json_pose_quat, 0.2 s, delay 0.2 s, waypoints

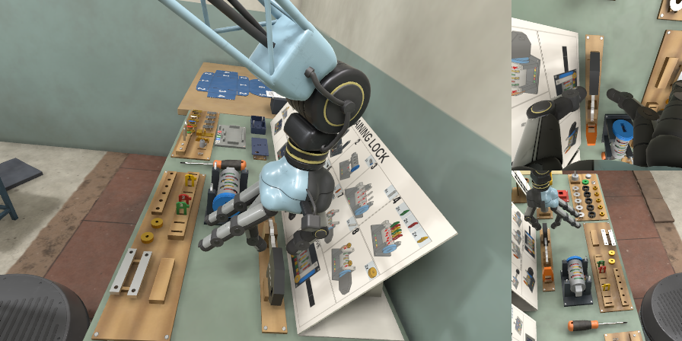R 795 -220 107, -5 1 -100, -98 18 5, 35, tips 0 -30 176, 30 125 157, 0 28 178, -30 122 159. Camera 637 -551 487, 24 80 -54, 97 -21 12
{"arm": {"position": [0.795, -0.220, 0.107], "rotation": [0.017, 0.639, -0.769, -0.020], "gripper": 0.035, "thumb": [0.000, -0.030, 0.176], "index": [0.030, 0.125, 0.157], "middle": [0.000, 0.028, 0.178], "ring": [-0.030, 0.122, 0.159]}}

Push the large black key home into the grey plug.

{"arm": {"position": [0.798, -0.229, 0.097], "rotation": [0.017, 0.638, -0.769, -0.017], "gripper": 0.036, "thumb": [0.000, -0.031, 0.176], "middle": [0.000, 0.029, 0.178], "ring": [-0.030, 0.126, 0.156]}}
